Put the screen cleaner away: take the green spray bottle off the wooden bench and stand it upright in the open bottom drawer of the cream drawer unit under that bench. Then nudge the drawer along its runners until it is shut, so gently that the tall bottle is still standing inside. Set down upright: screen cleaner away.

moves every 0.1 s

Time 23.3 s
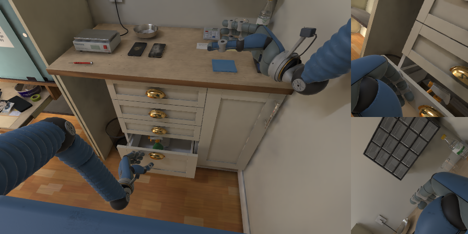C546 R540568413409504541541499591154t526483696i537667699m507668700r478668694e594477307 L455741391556557560573500432060t527468698i537383700m507382699r478381694e410607331 E508546

L507497541i500492501
L507497541500496501500
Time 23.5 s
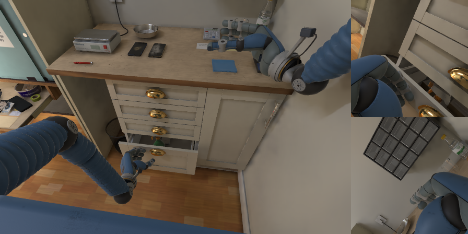C546 R540568413409504541541499591154t526483696i537667699m507668700r478668694e594476307 L456741397555557561574500433060t527468698i537382700m507382699r478381694e412606332 E508546

L506497541
L506497540500496501500
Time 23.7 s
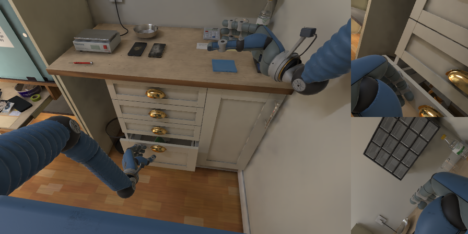C546 R540568413409504541541499591154t526483696i537667699m507668700r478668694e594476306 L457741404554557561575500434061t527468698i537382700m507382699r478381694e413606332 E508546

L506497535
L505497529
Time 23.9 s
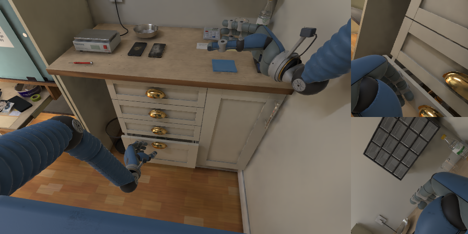C546 R540568412409504541541499591154t526483696i537667699m507668700r478668694e594476306 L458741408553557562576500435061t527468698i537381700m507382699r478381694e415606332 E508546

L503497522
L502497517i500496500
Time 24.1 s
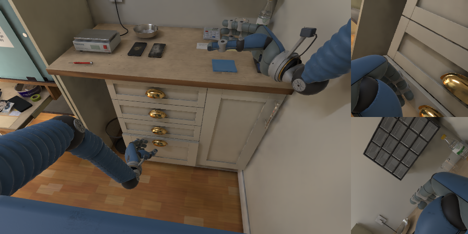C546 R540568412409504541541499591154t526483696i537667699m507668700r478668694e594476306 L458741413553558562576500435062t527468698i537379700m507382699r478381694e417606332 E508546

L502497514i500497500
L502498512i500499500
